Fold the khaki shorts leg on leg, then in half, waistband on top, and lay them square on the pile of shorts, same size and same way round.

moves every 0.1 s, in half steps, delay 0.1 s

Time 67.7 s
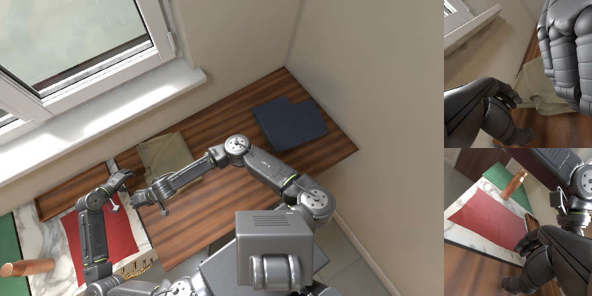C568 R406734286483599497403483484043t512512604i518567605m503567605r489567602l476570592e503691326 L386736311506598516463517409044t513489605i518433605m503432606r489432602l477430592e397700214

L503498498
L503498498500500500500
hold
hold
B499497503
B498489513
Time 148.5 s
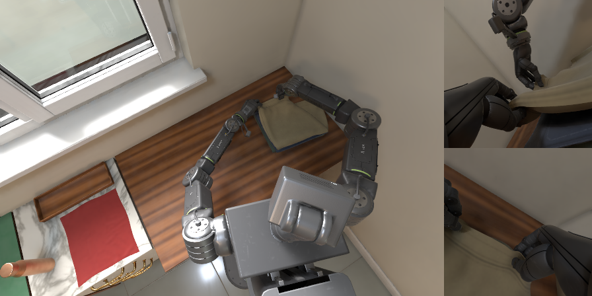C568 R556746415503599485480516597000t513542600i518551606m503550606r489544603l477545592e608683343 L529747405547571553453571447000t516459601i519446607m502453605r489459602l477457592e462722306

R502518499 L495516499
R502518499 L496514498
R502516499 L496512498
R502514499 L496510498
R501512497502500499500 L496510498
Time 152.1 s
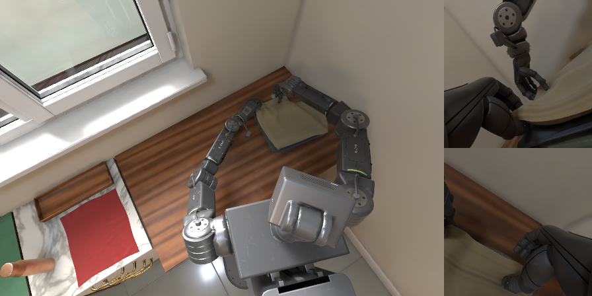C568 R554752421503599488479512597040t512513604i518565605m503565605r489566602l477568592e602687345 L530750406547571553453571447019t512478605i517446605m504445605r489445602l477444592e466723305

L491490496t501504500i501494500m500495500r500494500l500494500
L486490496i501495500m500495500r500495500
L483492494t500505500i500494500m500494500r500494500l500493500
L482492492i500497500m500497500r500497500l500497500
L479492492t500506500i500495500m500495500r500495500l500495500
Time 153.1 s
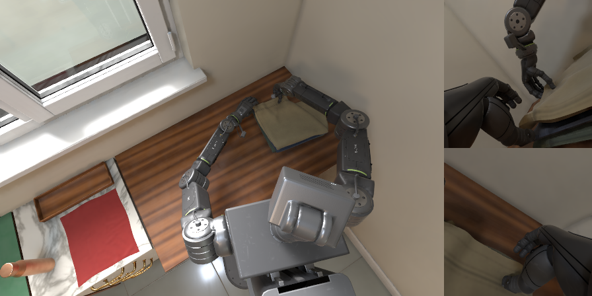C568 R554752421503599488479512597040t512513604i518565605m503565605r489566602l477568592e602687345 L523747404547571553453571447046t512490605i518431605m503431605r489431602l476429592e458722304

Rt501505500 L470474488t500506500i500495500m500495500r500495500l501497500
L473470490t500504500l500497500
L476466491t500505500i500495500m500495500r500495500l500495499e462482502
Re495496503 L480464493t500504500i500496500m500496500r500496500e465478504
L485464495t500504500i500496500m500496500r500496500l500496498e467474508
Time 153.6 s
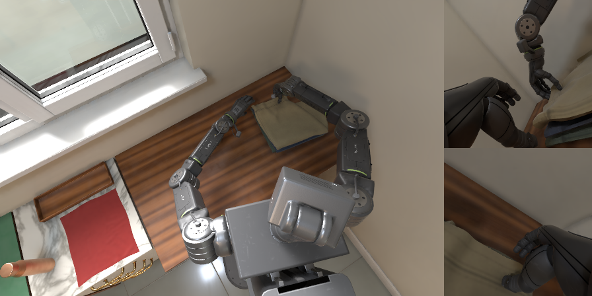C568 R554752421503599488479512597040t512513605i518565605m503565605r489566602l477568592e602687345 L517741403547571553453571447060t512497605i518424605m503424605r489424603l477423591e449719304

L491470496e477476509
Rt501504500 Le487486505
Lm500499500
hold
hold
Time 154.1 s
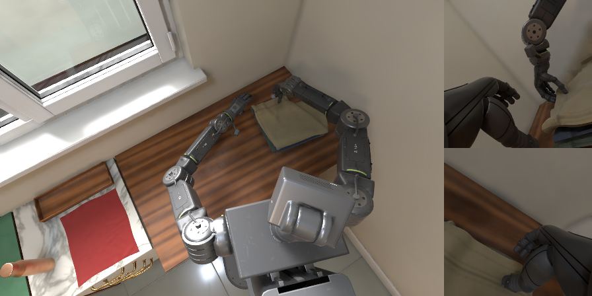C568 R554752421503599488479512597040t513513605i518565605m503565605r489566602l477568592e602686345 L516737402547571553453571447066t512500605i518421605m503421605r489421602l478422591e444715305

hold
R499494498t501503499i500501500m500501500r500501500l500501500 L503486494499502503500t500501500i500499500r500499500
R501484497t501501499i500502500m500502500r500502500l500502500 L500478488496502505500i500498500m500499500l499496499
R501474497503498501500t501500500i500503500m500503500r500503500l500503500 L495468484492502507500r500499500e445368553
R500466496t500499500m500502500 L491464480489502509500t500501500m500498500r500498500e449344555
R500462496505498501500t500495500i500503500m500503500r500503500l500503500 L484460477487502513500e463342547
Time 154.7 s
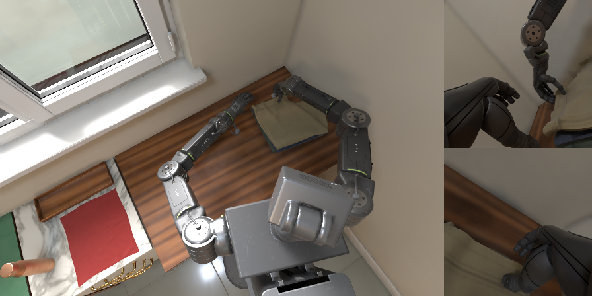C568 R554751421503599488479512597041t513514604i518567605m503567605r489568602l477570592e603685345 L516735402546572552451569447068t512501605i518420605m503420605r489420603l477420590e439705309

R500458496t499496500i500501500m500501500r500501500l500501500 L483456475485502514500t500502500i500499500m500498500l500499499
R500454496504498500500t499493500i500504500m500504500r500504500l500503500 L483454475484502516500
R500450496503496501500t500497500i500502500m500502500r500502500l500501500 L485450474482502517500t501502500i500498500m500498500r500498500l500498499
R504446491504496502500t500494500i500505500m500505500r500505500l501503499 L487446473482504517500m500499500l501500500
R508444486505496501500t500498500i500502500m500502500r500502500l500501500 L486444471481504518500t500502500i500498500m500498500r500498500l501500500
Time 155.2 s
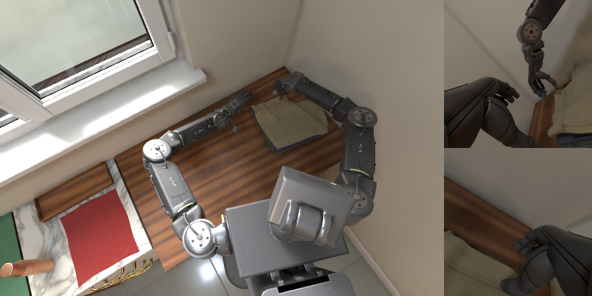C568 R554742421502600491477509597051t513508604i518571605m503571605r489572602l476574592e606682344 L513727397540580544445559441073t512504605i518418605m503418605r489418603l477418588e434675317

R511440480505494501500t500494500i500506500m500506500r500506500l500505498 L487442470482504520500t500501500m500499500
R517440474505494501500t500498500i500502500m500502500r500502500l500502499 L486440471482504520500t500501500i500498500m500498500r500498500l500499500
R523440468504494502500t500494500i500506500m500506500r500506500l500505498 L487440470482504520500t500501500
R527440463504494502500t500498500i500502500m500502500r500502500l500504499e547472477 L487442470481504518500t500502500i500499500m500498500r500498500l499498499
R529442458503494501500t500494500i500505500m500506500r500506500l499506497 L487444470482504517500l499498499
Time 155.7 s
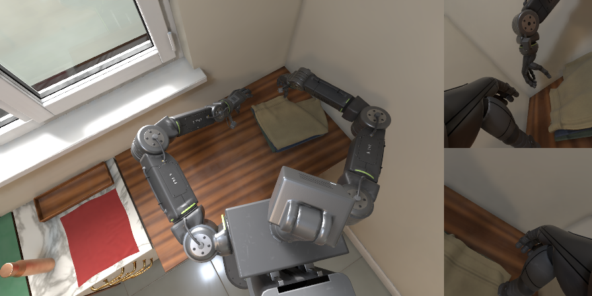C568 R557731418501600495474505596063t513502604i518577605m503577605r489577602l477576591e614677341 L510716391530590532437544436078t513506605i518415605m503416605r489415603l477417588e437650316

R531444454503494501500t500497500i500502500m500502500r500502500l500503499 L488444472482504517500i500499500
R533446453503494501500t500495500i500505500m500505500r500505500l500505498 L488448475484504516500m500499500
R534448452503494501500i500502500m500502500r500502500l500502499 L489450477484502516500t500501500i500499500m500499500r500499499l500497499
R533452453503496501500t500496500i500504500m500504500r500504500l500503499 L490456478486502515500m500499500
R531456454503496501500 L492458479487502513500t500501500i500499500m500499500r500498500
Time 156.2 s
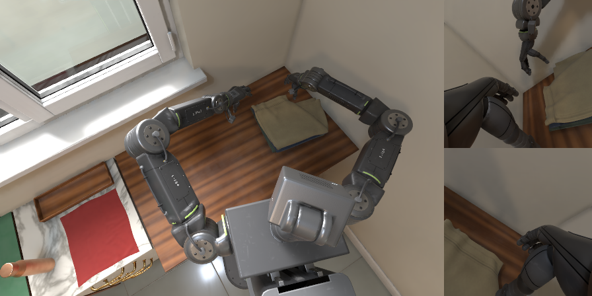C568 R564720410501600498470502595076t512495604i518584605m503583605r489584603l477584588e625672335 L508705386520596520431529433080t512507604i518414605m503414605r489414602l476415588e441633312

R529460458503496501500t500498500i500503500m500504500r500503500l500502499 L492464482488502512500
R525466464t500499500 L493468483492502510500
R517476474 L493478488494502506500
hold
hold
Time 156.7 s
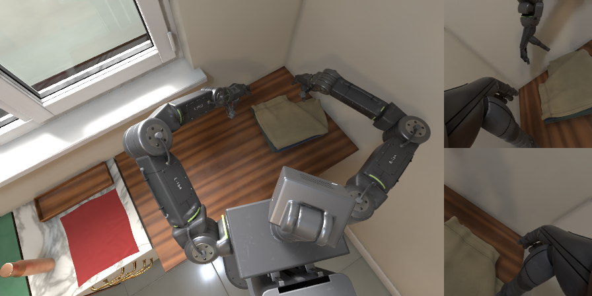C568 R570712402500600500468500595081t512492604i518586605m503588605r489587603l477586587e633670328 L506699382513598513428518433080t512508604i518413605m503413605r489412602l477414587e445625308

hold
R499498498
hold
hold
hold
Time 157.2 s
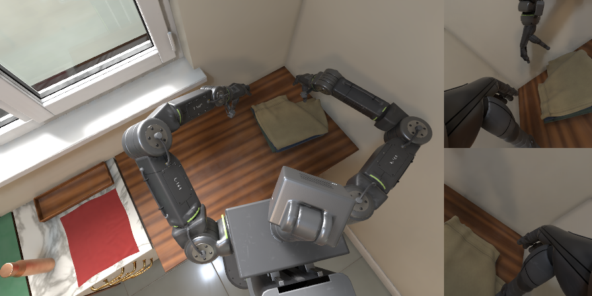C568 R570712402500600500467500595081t512492604i518585605m503588605r489587603l477586587e633670327 L506698382513598512428518433080t512508604i518413605m503413605r489412602l477414587e445625308

hold
hold
hold
hold
hold
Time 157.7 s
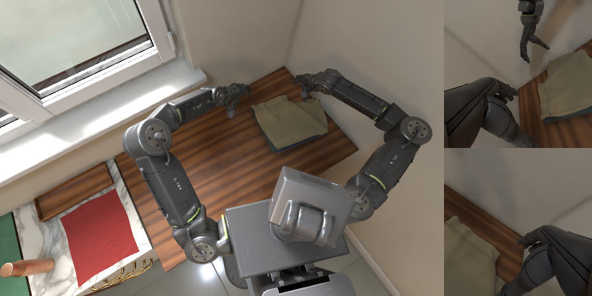C568 R570712402500600500467500595081t512492604i518585605m503588605r489587603l477586587e633670327 L506698382513598512428518433080t512508604i518413605m503413605r489412602l477414587e445625308

done
